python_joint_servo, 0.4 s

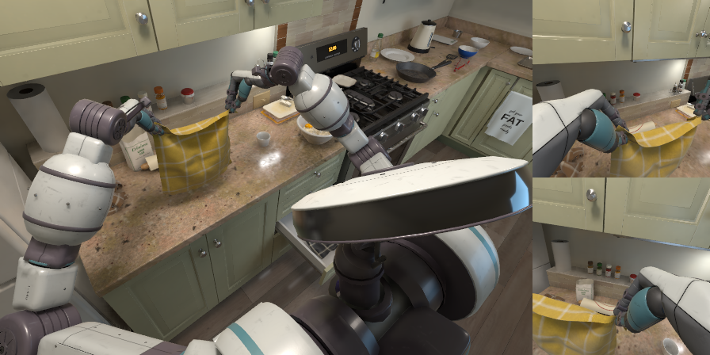R joints 85 42 -31 110 56 -88 55, 771 -178 1286, 17 41 -90, 98 -8 15, 0, tips 19 49 154, 30 62 155, 6 62 155. L joints 89 39 -38 108 63 -77 58, 771 83 1289, 10 -55 -83, -99 6 -15, 0, tips 23 -55 153, 32 -68 156, 6 -58 154. Torso joints 488. Base. Camera 35 264 1796, 54 -45 -71, -61 -79 4
right.servo_j([1.488, 0.733, -0.534, 1.916, 0.983, -1.527, 0.966])
right.gripper.move(0.000)
right.move_thumb(0.019, 0.049, 0.154)
right.move_index(0.030, 0.062, 0.155)
right.move_middle(0.006, 0.062, 0.155)
left.servo_j([1.548, 0.687, -0.665, 1.884, 1.096, -1.347, 1.012])
left.gripper.move(0.000)
left.move_thumb(0.023, -0.055, 0.153)
left.move_index(0.032, -0.068, 0.156)
left.move_middle(0.006, -0.058, 0.154)
torso.move(0.488)
base.move(0.000, 0.000, 0.000)

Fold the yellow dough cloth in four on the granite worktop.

right.servo_j([1.449, 0.796, -0.496, 2.017, 1.033, -1.570, 0.995])
right.move_thumb(0.026, 0.086, 0.137)
right.move_index(0.028, 0.038, 0.143)
right.move_middle(0.007, 0.050, 0.148)
left.servo_j([1.538, 0.709, -0.666, 1.995, 1.093, -1.410, 1.090])
left.move_thumb(0.026, -0.087, 0.136)
left.move_index(0.028, -0.042, 0.144)
left.move_middle(0.007, -0.048, 0.148)
